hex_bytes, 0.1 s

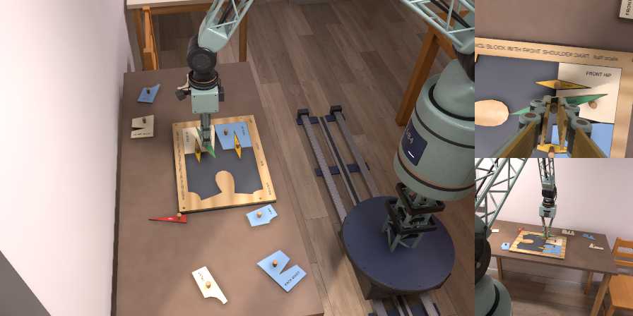R -104 1037 1041, -2 100 -1, -12 0 99, 12. Camera 1123, 0 74 68, 100 0 0

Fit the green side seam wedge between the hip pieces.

77C81381A800802907F5E
